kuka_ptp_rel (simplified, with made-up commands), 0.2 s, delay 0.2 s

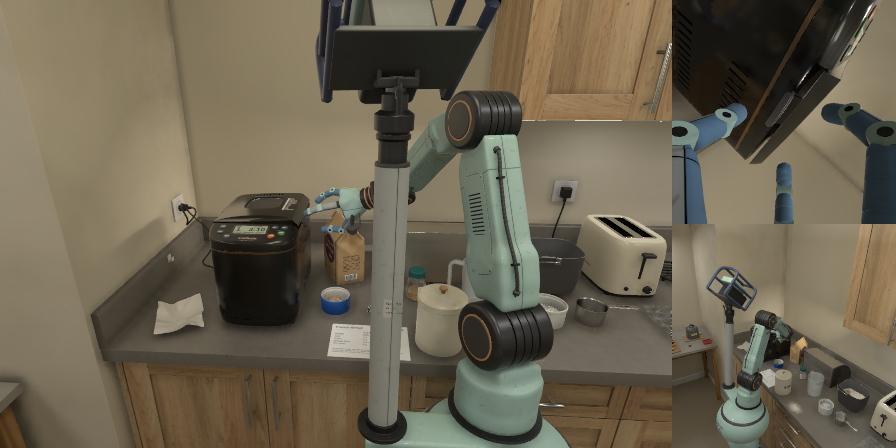R joints -24 12 116 98 44 -135, 447 386 296, 27 88 -39, 0 41 91, 81, tips 0 -49 146, 43 25 146, -42 24 146. Torso joints 313. Base. Camera -645 243 699, 93 8 -37, 8 -100 -1

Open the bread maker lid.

PTP_REL {A1 -2.20, A2 0.98, A3 -1.75, A4 0.82, A5 -1.83, A6 0.70}
GRIP(82.1)
